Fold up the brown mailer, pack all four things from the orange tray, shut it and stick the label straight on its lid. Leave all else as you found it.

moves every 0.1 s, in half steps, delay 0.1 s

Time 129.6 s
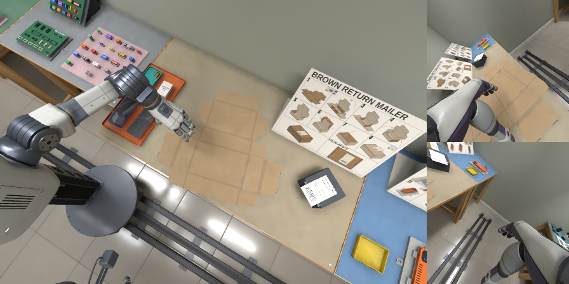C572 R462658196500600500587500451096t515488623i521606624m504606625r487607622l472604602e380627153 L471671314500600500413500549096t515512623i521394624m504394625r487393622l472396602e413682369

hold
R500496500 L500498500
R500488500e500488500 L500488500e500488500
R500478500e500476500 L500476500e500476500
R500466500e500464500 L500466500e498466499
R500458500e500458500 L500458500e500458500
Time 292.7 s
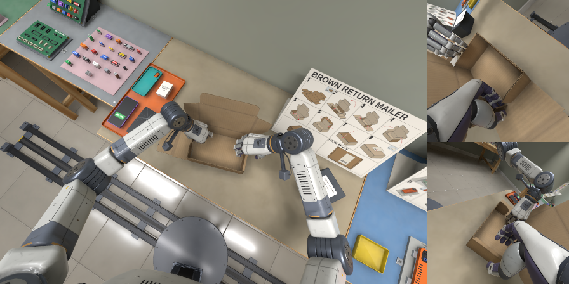C572 R540690297500600500402500519052t515513624i521580626m504580625r488581621l473582609e586658220 L488708320482596523409475532012t517468624i522441625m504442626r482393623l472445610e412659270

R483504507500506500500 L498502499t498505500r506501499
R483504507500506500500 L498492499i499498500m500497500r505501499l501494499
R483508507500506500500 L498460499r505501499
R484518505500504500500 L497428501r501500500
R491542505 L492414498496498498500r499499500
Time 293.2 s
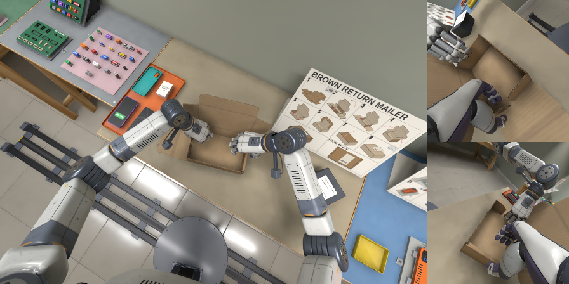C572 R535692299500600500403500524052t515513624i521580626m504580625r488581621l473583609e584659221 L487702320480595522409473532032t515477624i521430626m504430625r490394621l472428609e412657271

R497560501 L481420493491496491500
R500568500 L461438488484492483500
R500566500 L444456482478488478500
R500550500 L435466477475488474500
R498534499 L443474481477490475500r500503500
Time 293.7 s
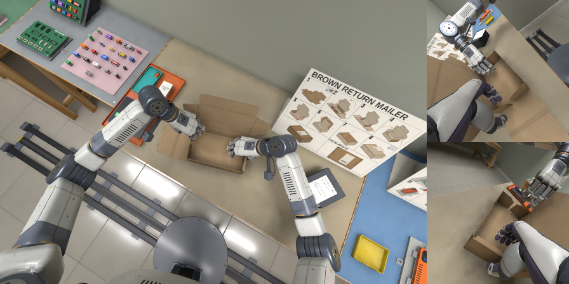C572 R535707299500600500403500525052t515513624i521580626m504580625r488581621l473583609e581663219 L478685316491599509405489528032t515477624i521430626m504430625r488393621l472428609e403654271

R500526500 L468486489485494486500r500506500
R500522500 Lr500508500
R503520499 Lr500509500
Ri500502500 Lr500509500
Lr500509500
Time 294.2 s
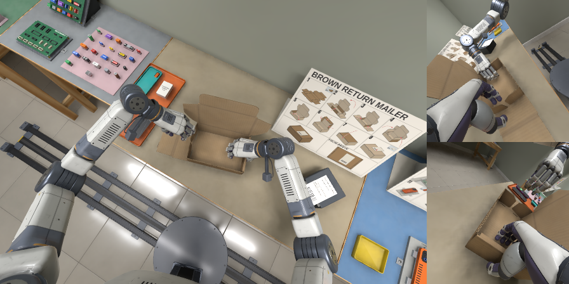C572 R534710300498600501403498524051t515513624i521579625m504580625r488581621l473583609e579664219 L473682314500600500403500525032t515477624i521430626m504430625r488404621l472428609e396655267

Rm501501501 Lr500509500
Ri499503501 Lr500509500
Lr499509500
Ri499504501 Lr499509500
Rm500502501 L501504503r500509500
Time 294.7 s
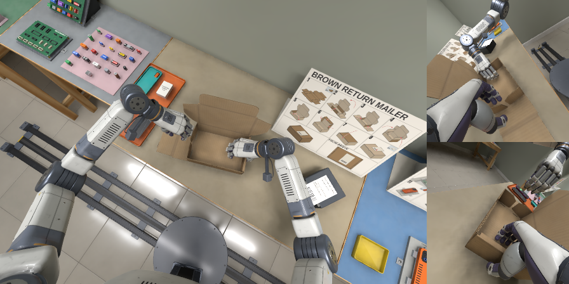C572 R534710300498600501403498524052t515513624i521579625m504580625r488581621l473583609e579664219 L473682314500600500403500525032t515476624i521430626m504430625r487419621l472428609e396655268

Ri499504501 Lr500509500
Ri499505501
hold
hold
Ri499505500 Lt500502501i500497501m500502499
L501502503t500511502i499487502m500513491r501508497l501502499
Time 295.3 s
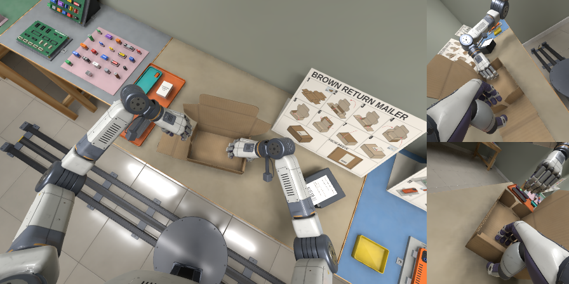C572 R534710300498600501403498524052t515513624i521579626m504580625r488581621l473583609e579664219 L473683314500600500403500525032t515476624i521430626m504430625r487429621l472428609e396655267

Ri499506500 Lt500523501i497475500m501524473r502525481l504518493
Lt500530498i495472497m502522461r502528464l506530478
Lt500524497i496479496m501511467r501519453l505527461
Lm501503481r500505469l502513461
Li499496499m501502492r500501487
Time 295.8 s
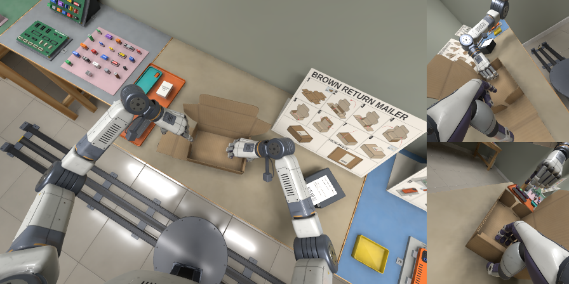C572 R534710300498600501403498524052t515513624i521579625m504580625r488581621l473583609e579664219 L473683314500600500403500525068t515510624i516397624m506456582r490461575l478461576e396655267

Ri499506500 Lm500500494r501500498l500500491
Lr501500498l500500498
Ri499507500 Lt500498500i500504501r500499497l500500498
Ri499506501m500501502 L488510510499500497500t500489501i500517500
L472520520497500492500t500486501i500516498r500500498
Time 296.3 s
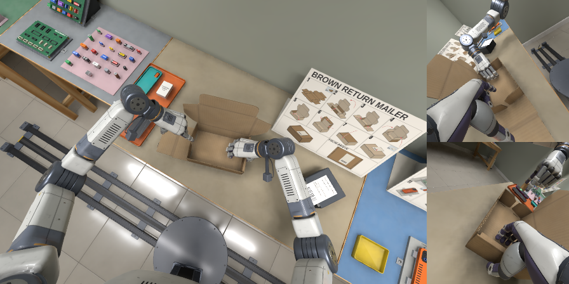C572 R534710300498600501403498524053t515513624i521581625m504580625r488581621l473583609e579664219 L473683314500600500403500525068t515510623i515398625m506456575r490460567l478461560e396655267

L461526525496498489500t500487497i500513491
Ri500504500 L459526524497498487500t500488491i501512484
Rm500502501 L460528523496500489500t501487483i500504492
L461532521498502490500t500492487i500503492
L465536516499500493500t500496492
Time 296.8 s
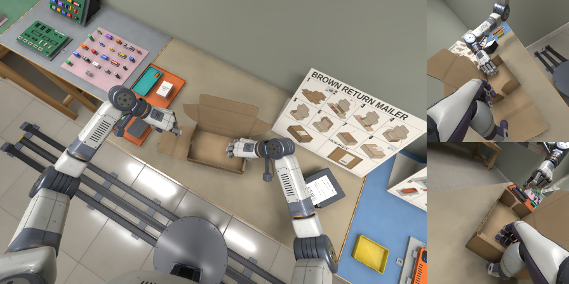C572 R534710300498600501403498524053t515513624i520582625m504580625r488581621l473583609e579664219 L463689319510599497404510525034t517487612i516419612m506456575r490460566l478461559e392656264

Ri500503500 L468540511498500495500t499498501i500503499
L471542506t500500499i500501499
Ri501502500 L474544503t500500499
L482546500
Ri501502501 L489546499500500500500
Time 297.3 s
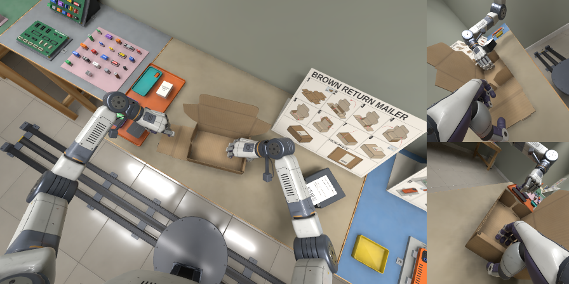C572 R534710300498600501403498524053t515513624i521582625m505580625r488581621l473583609e579664219 L455700320513599497404514525030t516485607i516422607m506456574r490460566l478461559e389658261

L497546501
Ri501501501m499503502 L502544501
L504532502
hold
L501504503
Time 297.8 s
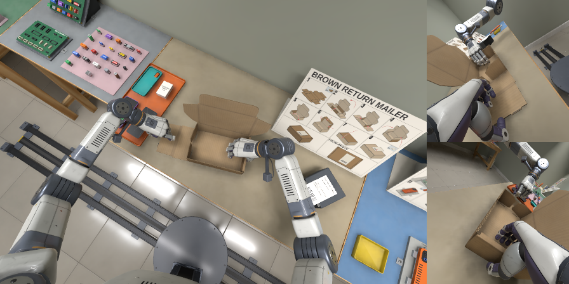C572 R534710300498600501403498524053t515513624i521581626m505580626r488581621l473583609e579664219 L455709320513599497404514525030t516485607i516422607m506456575r490460566l478461559e391660259

Ri501501500
Ri501500500m498503501
L502508501
Rm498504501 L503520499
L504528497500498500500
L502528496
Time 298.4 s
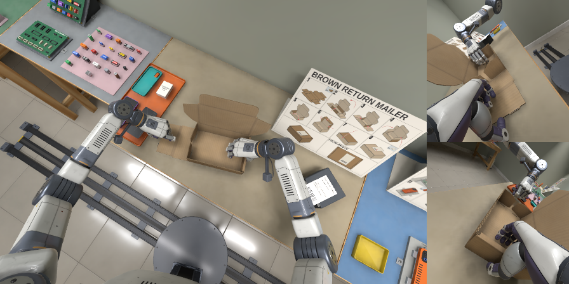C572 R534710300498600501403498525053t515513624i521581626m503581625r488581621l473583609e579664219 L455712319514599497404514525030t516485607i516422607m506456574r490460566l478461559e391661259

L504520497
Rm500502501 L507510499
Ri500499500m500501501 L512510499
L514510498
Rm501501501 L513510497
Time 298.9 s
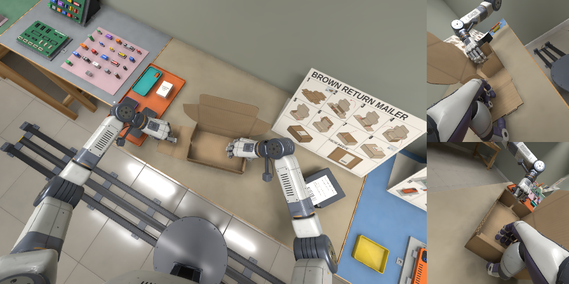C572 R534710300498600501403498525053t515513624i521581626m503581625r488581621l473583609e579664219 L456714319513599498404513524031t516485607i516422607m506456574r490460566l478461559e392662258

hold
Ri500499500m501501501
hold
Rt499501501 Lt500499499
Rm501500501 L504502500
L505494498
Rt500502500 L507482499
Ri499499500m501500501 L509470500
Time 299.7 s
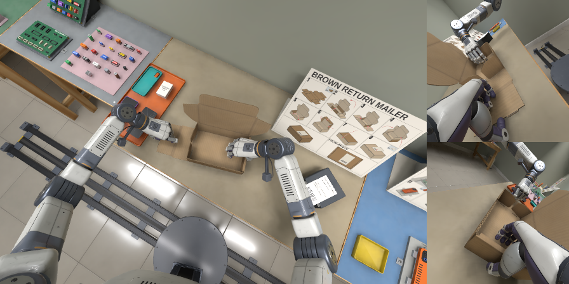C572 R534710300498600501403498525053t515512625i522580625m504581625r488581621l473583609e579664219 L457714318513599497404513524030t516485607i516422607m506456574r490460566l478461559e392662258

Rt500502499 L512464499t500498499
L514462498
Rm502500501 L517460497
L521460497499500502500
Rt500503500 L527458495500500504500
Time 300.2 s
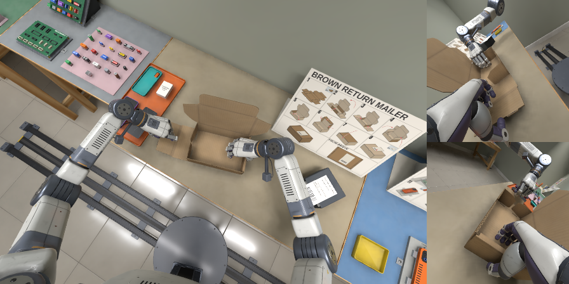C572 R534710300498600501403498525053t515512624i522580625m504581625r488581621l473583609e579664219 L458705318513599497404514524030t516485607i516422607m506456574r490460566l478461559e390661258

Ri499499500 L529458494501500507500
L534458494502500510500
Ri499499500m500500501 L538460492501500512500t500499500
L544460493502500510500
L547462490502500510500
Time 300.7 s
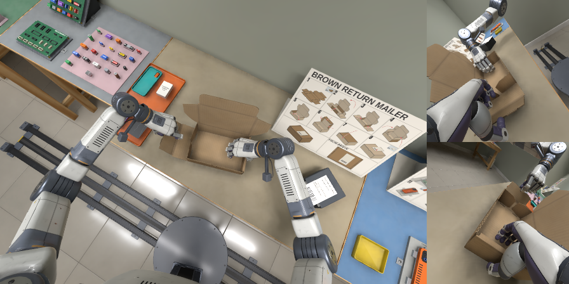C572 R534710300498600501403498525053t515513624i521580625m505581625r488581621l473583609e579664219 L464694316506600499403506524030t516484607i516422607m506456574r490460566l478461559e392658262

L555464489503500513500
L560468487502500514500
Rt501504500m500500502 L564472487503502513500
L566478488503502513500
L562488488503500513500t500500499
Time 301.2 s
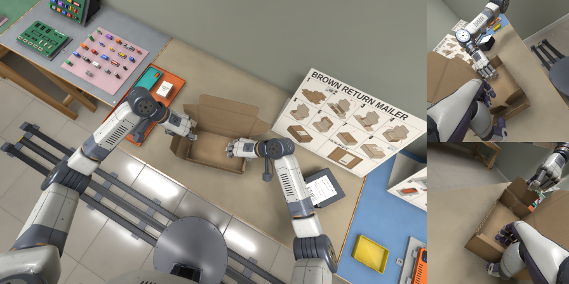C572 R534710300498600501403498524053t515513624i521580625m505581625r488581621l473583609e579664219 L478684313495600501403495524030t516484607i516422607m506456574r490460566l478461559e400656269

Rm499500501 L559494489504498511500
L539484493501498507500
Ri500499501 L517468497499496502500
L499468497500488496500t500501500
Rm499499502 L492480494501476494500
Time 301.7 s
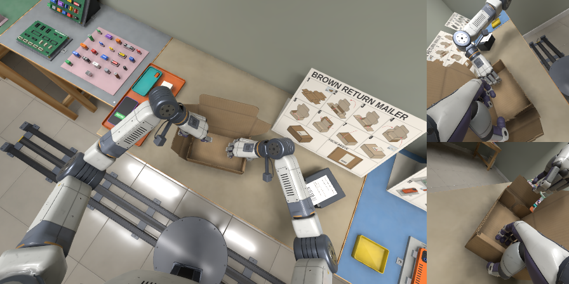C572 R534710300498600501403497524053t515513624i520581625m504581625r488581621l473583609e579664219 L489679310487599503403487522029t516483607i516422607m506456574r490460566l478461559e410654274

Rm499499501 L489492490500468491500
L489496490500464491500
Rt502503499 L491496491500466491500
L491498491500466491500
Ri501499500 L489498490500466491500
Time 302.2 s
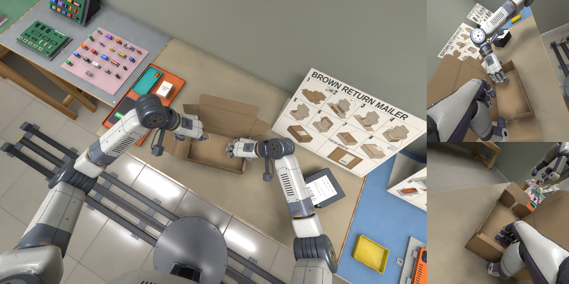C572 R534710300498600501403497524052t515513624i520580626m504581626r488581621l473583609e579664219 L487675307494600501400494495030t516484607i516422607m506456574r490460566l478461559e403657268

Rm499499501 L490498488500466491500
Rt501503500 L493498492499476493500
L499500497499490497500
Ri501499499
hold
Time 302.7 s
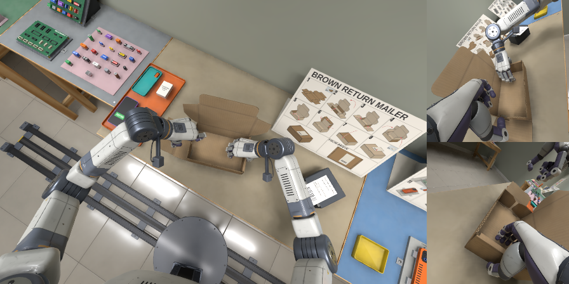C572 R534710300498600501403497524052t515513624i520580626m504581626r488581621l473583609e579664219 L485674304501600500404501472030t516484607i516422607m506456574r490460566l478461559e398661262

Rm499499501
Rt501504501i501500500 Lt500501502i500498503m500500501
Ri500501501 Lt502506510i500491512m500498515r500501505l501501503
Lt501515516i502481517m499484537r499495532l502503517
Lt498522513i503478512m498452546r497466553l498485542
Ri499502500 Lt498519506i505488505m499443532r496444546l493450543
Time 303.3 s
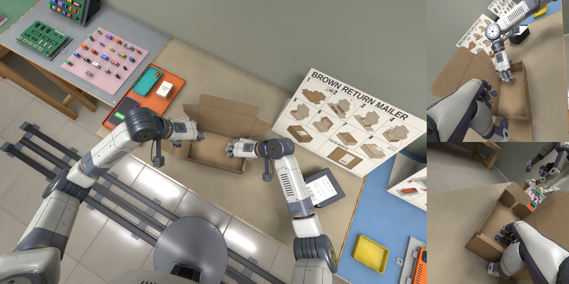C572 R534710300498600501403498524052t515513625i521579625m504581625r488581621l473583609e579664219 L485674304500600500404500472045t518491618i516410621m505454594r490462578l480464566e398661262

L500502504t500511500i504496500m500463511r498441520l492438523
Rt500503499 Lt500505499i502497499m500480500r501471503l494456501
Lr501485498l499480493
Ll500492496
Rm500498501 Ll501494497
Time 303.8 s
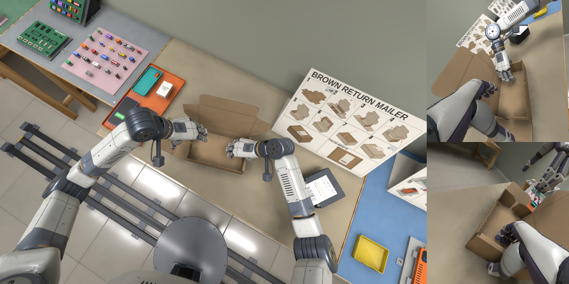C572 R534710300498600501403498524052t515513624i521580625m504581625r488581621l473583609e579664219 L485674304500600500404500472096t516512623i521394624m504395625r488398623l471401605e398661262

hold
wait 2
Ri500502501
L494502504500498500500t500488501i500510501m500508500r500507500l500506503
Ri500503500 L470500507503494495500t500483501i500517501m500512500r500511500l500510505
Rt501503500i500503500 L444496510504490488500t500485501i500514501m500512500r500511500l500510505
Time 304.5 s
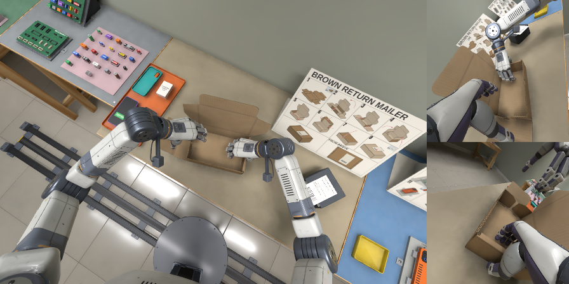C572 R534710300498600501403497524052t515513624i521580626m504581625r488581621l473583609e579664219 L484674304501600500404501471090t515505624i521401625m504399625r487398622l473401605e397661262

Rm500497500 L432494511505488485500t500487500i500513500m500512500r500511500l500511503
L429494512505488485500t500487500i500513500m500512500r500511500l500511502
L433496514504488487500t500488500i500512500m500512500r500511500l500513500
L431498513504488487500t500496500i500505500m500512500r500511500l500505500
L431504513504488488500t500498500i500505500m500505500r500510500l500503500
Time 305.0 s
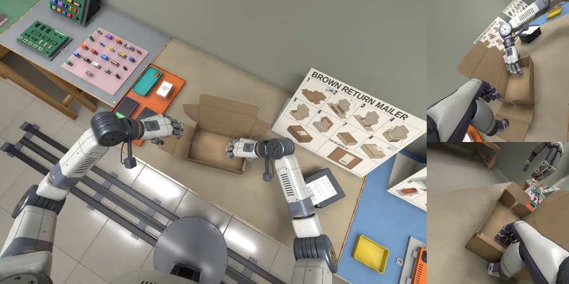C572 R534710300498600501403497524052t515513624i521580625m504581625r488581621l473583609e579664219 L466672307513599506409515462048t515484625i521423625m504419625r487417622l473421609e381660251

L433512514504490491500t500498500i500503500m500505500r500505500l500502500
L438524516504494493500t500497500r500504500
Rm500496501 L440532517503496495500t500497500i500502500m500502500
L443536516502496496500t500489498i500506499m500503499
L445538517502496496500t500499500i500499500m500501500
